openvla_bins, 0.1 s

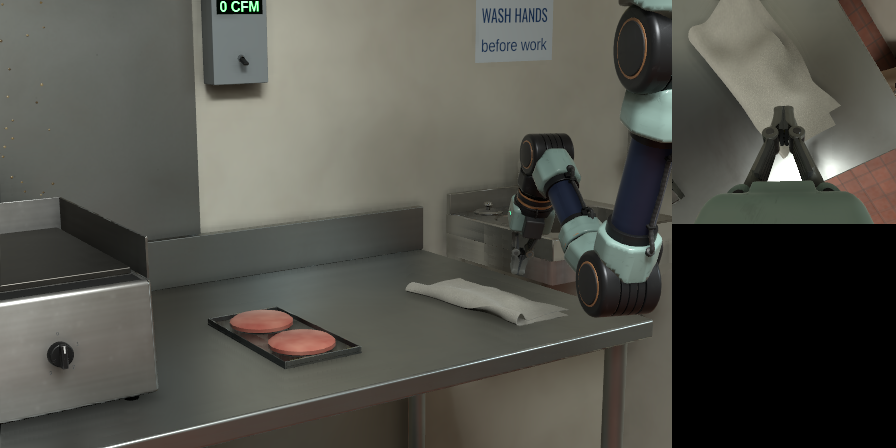R 327 73 1833, -10 81 58, 99 11 1, 0. Base. Camera 521, -1 -98 -20

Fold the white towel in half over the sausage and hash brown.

131 136 125 131 116 119 0 128 128 128
